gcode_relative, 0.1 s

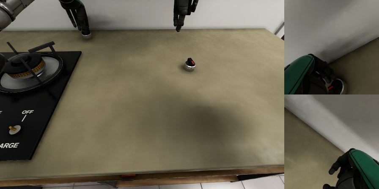R 689 -133 111, 1 1 -100, 100 1 1, 12, tips 15 28 124, 15 66 125, 7 44 74, -10 40 66, -21 39 60. L 823 233 39, 0 0 -100, -98 -20 0, 20, tips 15 -29 124, 21 -64 126, 4 -64 125, -12 -65 122, -28 -67 109. Base. Camera 239 -2 286, 64 -2 -77, -2 -100 1

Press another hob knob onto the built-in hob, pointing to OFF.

T1 G91 G1 X0.0 Y0.0 Z0.0 A0.0 B0.0 C0.0 S11.9
T2 G91 G1 X0.0 Y0.0 Z0.0 A0.0 B0.0 C0.0 S13.1
T2 M100 (thumb) 0.1 -2.1 0.0
T2 M100 (index) 0.0 2.0 0.0
T2 M100 (middle) 0.0 1.8 0.0
T2 M100 (ring) 0.0 1.8 0.0
T2 M100 (little) 0.0 1.7 0.0
